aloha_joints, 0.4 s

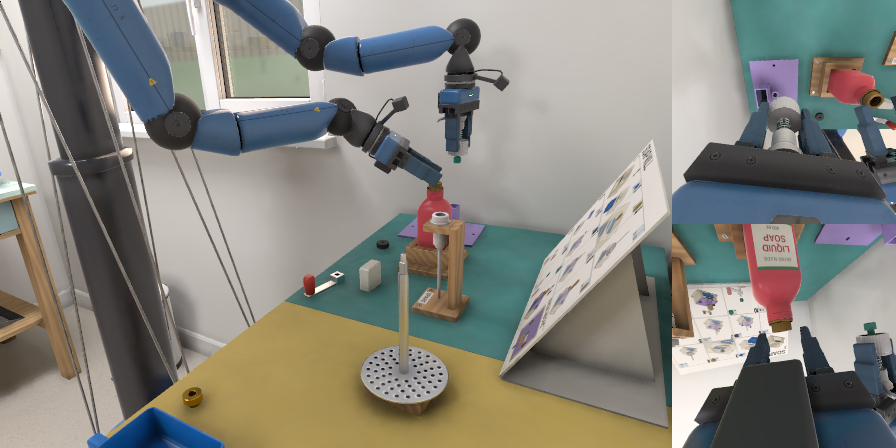R joints -36 13 79 -42 -50 -127, 620 40 197, 84 -2 -54, 2 100 0, 46. L joints -3 44 53 0 -97 152, 676 181 231, 0 0 -100, -53 -85 0, 42. Torso joints 845. Base. Camera 601 -879 434, -19 92 -35, 98 18 -6
[-0.059, 0.763, 0.928, -0.003, -1.693, 2.646, 0.45, -0.634, 0.229, 1.376, -0.737, -0.864, -2.221, 0.49, 0.845, 0.000, 0.000, 0.000]

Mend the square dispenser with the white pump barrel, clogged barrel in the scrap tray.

[-0.061, 0.765, 0.926, -0.003, -1.692, 2.647, 0.35, -0.631, 0.233, 1.366, -0.738, -0.855, -2.219, 0.49, 0.845, 0.000, 0.000, 0.000]
